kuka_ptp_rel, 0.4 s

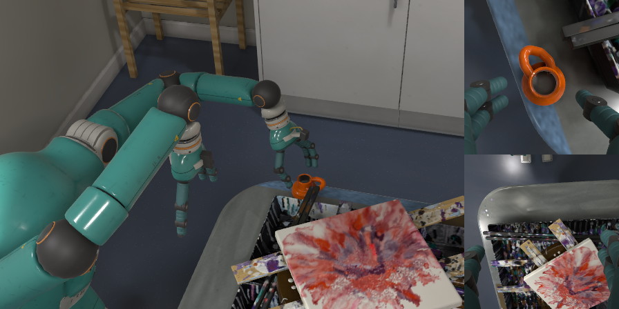R joints 161 39 -83 73 129 -106 -17, 438 28 376, 0 0 -100, 0 100 0, 126, tips 0 -75 146, 12 74 147, -12 74 147. L joints 30 82 13 100 -95 78 -97, 531 461 65, 39 -17 -91, -40 -92 0, 77, tips 0 48 145, 12 -47 147, -12 -47 147. Torso joints 332. Camera 871 -807 1339, -28 68 -67, 95 31 -8

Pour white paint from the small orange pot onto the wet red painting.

L: PTP_REL {A1 0.01, A2 -0.68, A3 -1.00, A4 0.08, A5 -0.61, A6 -0.83, A7 -0.48}
L: GRIP(81.8)
